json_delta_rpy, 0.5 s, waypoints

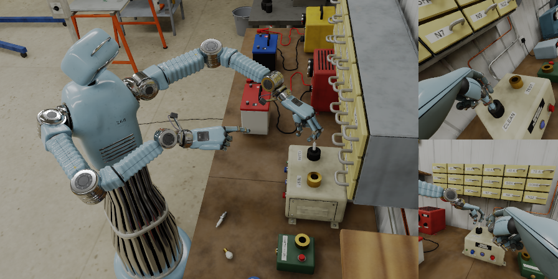R 406 323 346, -30 52 -80, 65 72 23, 0, tips 34 119 86, 32 167 127, 6 62 69, -10 58 62, -21 57 57. L 510 613 262, 11 -11 -99, -95 -29 -7, 33, tips 16 -64 127, 26 -114 127, 6 -114 127, -9 -63 72, -20 -60 63. Camera 1280 -237 1283, -65 36 -67, 56 82 -10

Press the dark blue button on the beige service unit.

{"right": {"position": {"x": 1.9, "y": -1.0, "z": -0.4}, "rotation": {"roll": -0.1, "pitch": 0.2, "yaw": -0.2}, "thumb": {"thumb_x": 0.3, "thumb_y": -0.1, "thumb_z": -0.2}, "index": {"index_x": 0.0, "index_y": 0.3, "index_z": -0.3}, "middle": {"middle_x": -0.1, "middle_y": 0.0, "middle_z": -0.1}, "ring": {"ring_x": -0.3, "ring_y": 0.2, "ring_z": 0.2}, "little": {"little_x": 0.8, "little_y": 0.1, "little_z": -0.4}}, "left": {"position": {"x": 32.2, "y": 27.6, "z": 0.0}, "rotation": {"roll": 6.2, "pitch": 6.5, "yaw": -3.5}, "thumb": {"thumb_x": 0.1, "thumb_y": 0.7, "thumb_z": 0.0}, "index": {"index_x": -0.1, "index_y": 0.6, "index_z": 0.0}, "middle": {"middle_x": 0.0, "middle_y": -0.1, "middle_z": 0.0}, "ring": {"ring_x": -0.1, "ring_y": 0.1, "ring_z": -0.1}, "little": {"little_x": 0.8, "little_y": -0.1, "little_z": -0.6}}}
